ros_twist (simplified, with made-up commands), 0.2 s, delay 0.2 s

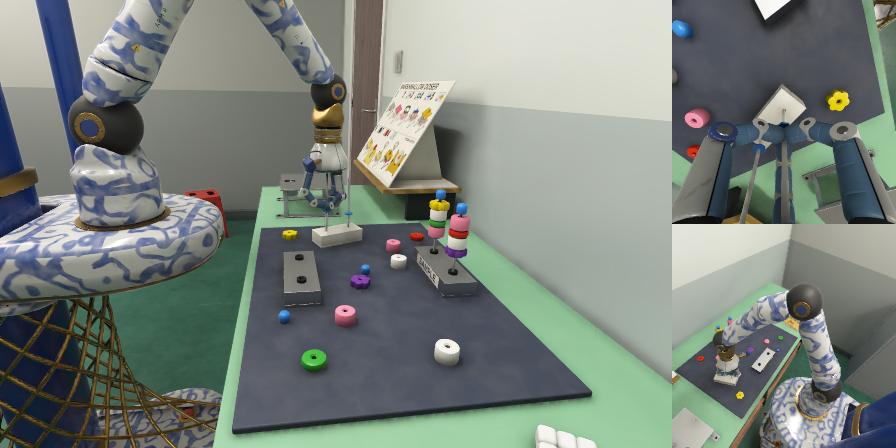R 456 86 96, -1 0 -100, -49 87 0, 0, tips 0 -8 132, 7 4 132, -7 4 131. Base. Camera 361 -712 353, 14 93 -35, 99 -14 2

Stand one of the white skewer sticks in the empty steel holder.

twist: {linear: {x: -0.072, y: -0.139, z: 0.081}, angular: {x: 0.02, y: 0.03, z: -0.09}}
gripper: {position: 0.000}
thumb: {thumb_x: 0.000, thumb_y: 0.000, thumb_z: 0.000}
index: {index_x: 0.000, index_y: 0.000, index_z: 0.000}
middle: {middle_x: 0.000, middle_y: 0.000, middle_z: 0.000}
cmd_vel: {linear: {x: 0.000, y: 0.000}, angular: {z: 0.00}}
